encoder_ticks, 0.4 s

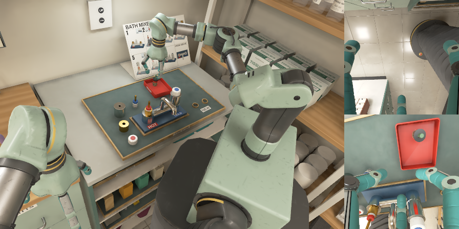R joints 112 61 -114 79 -112 107 -40, 508 -475 159, -1 1 -100, -93 -36 0, 56, tips 0 -36 146, 31 18 146, -32 18 147. L joints 116 54 -88 121 -110 126 -64, 379 247 271, 0 0 -100, 0 -100 0, 142, tips 0 82 147, 71 -41 147, -71 -41 147. Torso joints 374. Base. Camera 115 401 818, 21 -69 -69, -90 -42 14
3322,2746,756,2951,769,3264,1598,56,0,-36,146,31,18,146,-32,18,147,3363,2657,1046,3426,801,3481,1318,142,0,82,147,71,-41,147,-71,-41,147,374,0,0,2048

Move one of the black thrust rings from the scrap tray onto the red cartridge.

3213,2703,769,2694,811,3191,1534,56,0,-36,146,31,18,146,-32,18,147,3364,2658,1046,3427,802,3481,1318,142,0,82,147,71,-41,147,-71,-41,147,374,0,0,2048
